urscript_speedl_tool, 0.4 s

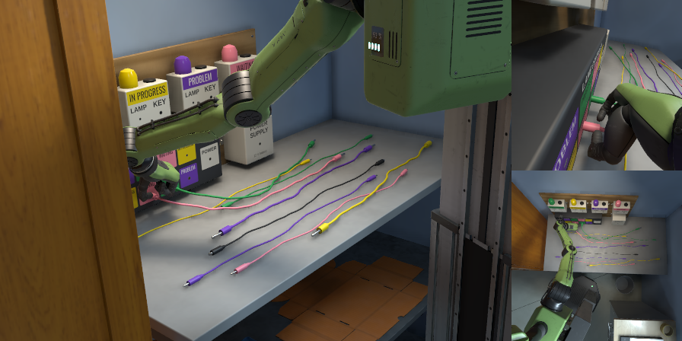R -277 589 1389, -28 92 28, 76 3 65, 9, tips 15 29 105, 18 63 107, 7 45 63, -10 43 57. Base. Camera 1455, -2 36 93, 100 6 0

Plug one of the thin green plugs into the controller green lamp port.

speedl(in_tool([-0.034, 0.011, -0.066, -0.13, 0.08, -0.06]), a=5)
rq_move(218)
set_thumb([0.003, 0.004, 0.002])
set_index([0.000, -0.003, 0.000])
set_middle([0.000, -0.002, 0.016])
set_ring([0.000, -0.002, 0.013])
set_base([0.000, 0.000, 0.000])
